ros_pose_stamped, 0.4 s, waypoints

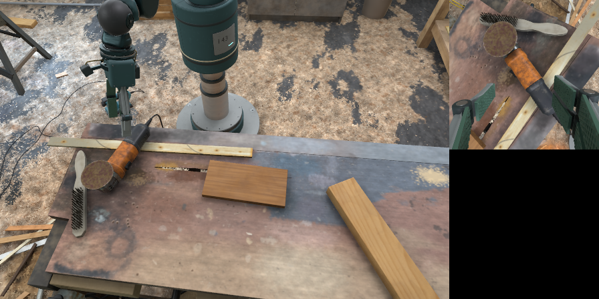R 416 -609 173, 15 -35 -92, -96 17 -22, 105. Camera 1110 -703 898, -47 31 -83, 61 79 -5
pose: {position: {x: 0.4159, y: -0.6093, z: 0.1732}, orientation: {x: 0.616, y: -0.764, z: 0.188, w: 0.054}}
gripper: {position: 0.1047}

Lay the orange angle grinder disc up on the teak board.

pose: {position: {x: 0.4183, y: -0.6274, z: 0.1577}, orientation: {x: 0.798, y: -0.566, z: 0.176, w: 0.109}}
